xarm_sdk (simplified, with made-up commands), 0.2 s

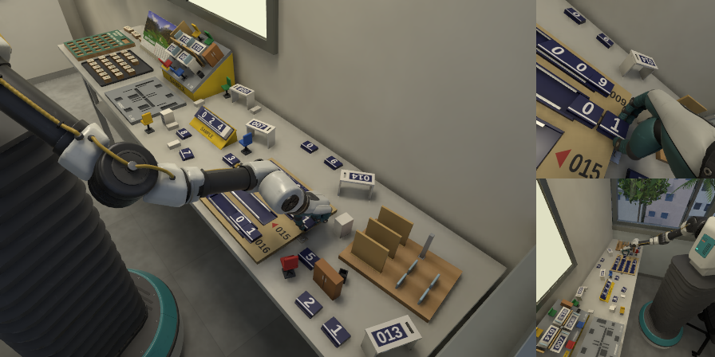R 367 -653 34, 4 -1 -100, 91 -41 4, 29, tips 16 24 125, 24 68 125, 7 69 125, -10 44 56, -22 42 51. Base. Camera -220 -852 754, 65 35 -68, 47 -88 -1
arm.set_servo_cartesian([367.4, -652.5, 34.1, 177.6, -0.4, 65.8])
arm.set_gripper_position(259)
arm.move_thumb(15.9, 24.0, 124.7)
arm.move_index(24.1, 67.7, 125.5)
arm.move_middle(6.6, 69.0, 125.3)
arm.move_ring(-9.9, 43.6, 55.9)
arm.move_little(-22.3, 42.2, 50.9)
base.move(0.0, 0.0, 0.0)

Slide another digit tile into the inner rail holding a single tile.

arm.set_servo_cartesian([370.2, -650.9, 28.5, 177.2, -0.6, 65.8])
arm.set_gripper_position(127)
arm.move_thumb(17.9, 47.1, 118.5)
arm.move_index(22.6, 56.9, 122.6)
arm.move_middle(5.9, 56.1, 119.7)
arm.move_ring(-10.1, 42.9, 56.4)
arm.move_little(-22.0, 42.2, 50.8)
base.move(-0.1, -0.1, 0.0)
